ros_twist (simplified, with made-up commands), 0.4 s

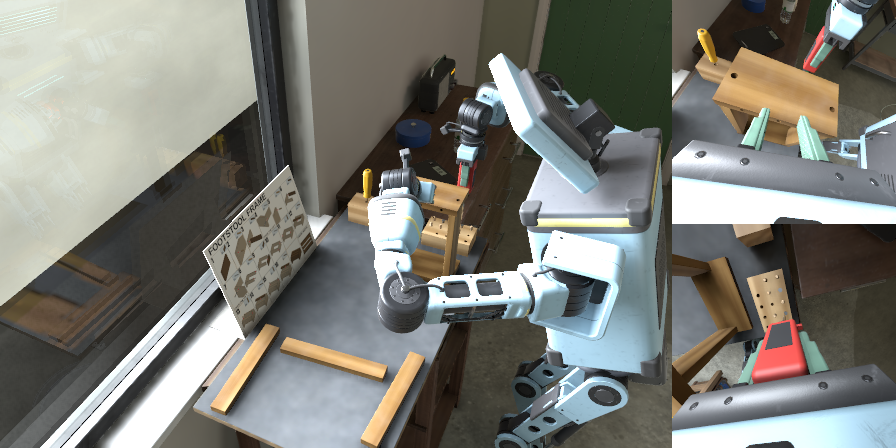R 375 -234 1081, 1 1 -100, 0 -100 -1, 42. L 435 6 1155, 0 -75 -66, -99 -7 9, 40. Base. Camera 41 1221 2078, 37 -69 -62, -90 -44 -4

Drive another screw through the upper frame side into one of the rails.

right_twist: {linear: {x: -0.010, y: -0.001, z: -0.020}, angular: {x: 0.00, y: 0.00, z: 0.00}}
right_gripper: {position: 0.032}
left_twist: {linear: {x: 0.000, y: 0.041, z: -0.030}, angular: {x: -0.51, y: 0.90, z: 0.60}}
left_gripper: {position: 0.040}
cmd_vel: {linear: {x: 0.000, y: 0.000}, angular: {z: 0.000}}
